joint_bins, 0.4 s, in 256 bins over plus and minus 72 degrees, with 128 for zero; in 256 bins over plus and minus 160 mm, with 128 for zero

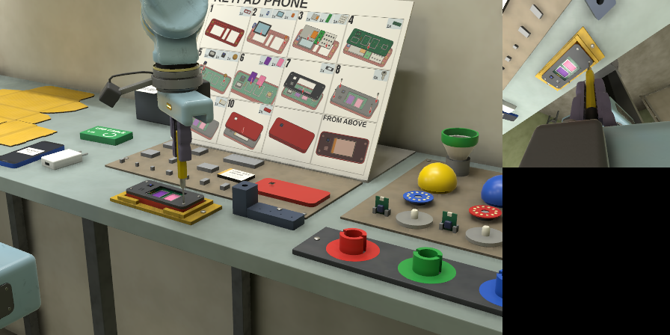R joints 16 21 -10 128 -3 37 -13, 402 -161 97, -1 0 -100, -46 -89 1, 12. Torso joints 525. Base. Camera -332 -830 421, 76 56 -34, 59 -81 -2

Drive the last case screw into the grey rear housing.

109 131 104 127 146 132 198 0 128 128 128 128
